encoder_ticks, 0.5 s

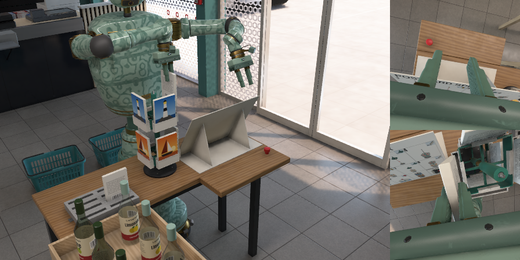R joints 105 11 -86 110 -124 116 59, 357 9 1197, 15 -3 -99, 2 -100 3, 12. L joints 93 64 -89 111 -136 86 25, 518 320 1140, 47 0 -88, 0 -100 0, 40. Torso joints 440. Base. Camera 1745 -848 1772, -73 51 -46, 59 81 -3
3248,2177,1065,3301,642,3364,2723,12,3108,2778,1033,3311,505,3023,2332,40,440,0,0,2048

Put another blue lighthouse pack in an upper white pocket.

3234,2186,1060,3303,639,3354,2723,8,3107,2777,1033,3310,505,3023,2333,40,440,0,0,2048
